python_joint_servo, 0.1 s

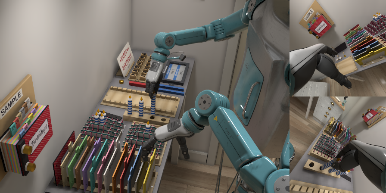R joints 19 51 -29 105 72 -62 -35, 411 -249 149, 0 0 -100, 50 87 0, 4, tips 15 34 124, 15 63 125, 7 44 69. L joints 40 59 -48 139 35 -88 64, 390 230 267, 0 0 -100, -100 0 0, 96, tips 15 12 123, 21 -106 124, 4 -106 125. Torso joints 437. Base. Camera 480 1007 1016, -2 -82 -57, -100 0 3
right.servo_j([0.337, 0.884, -0.499, 1.834, 1.259, -1.080, -0.613])
right.gripper.move(0.004)
right.move_thumb(0.015, 0.034, 0.124)
right.move_index(0.015, 0.063, 0.125)
right.move_middle(0.007, 0.044, 0.069)
left.servo_j([0.696, 1.025, -0.842, 2.421, 0.610, -1.543, 1.116])
left.gripper.move(0.096)
left.move_thumb(0.015, 0.012, 0.123)
left.move_index(0.021, -0.106, 0.124)
left.move_middle(0.004, -0.106, 0.125)
torso.move(0.437)
base.move(0.000, 0.000, 0.000)

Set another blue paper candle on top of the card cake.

right.servo_j([0.405, 0.919, -0.474, 1.920, 1.294, -1.169, -0.519])
right.gripper.move(0.000)
right.move_thumb(0.016, 0.043, 0.122)
right.move_index(0.017, 0.055, 0.123)
right.move_middle(0.007, 0.044, 0.067)
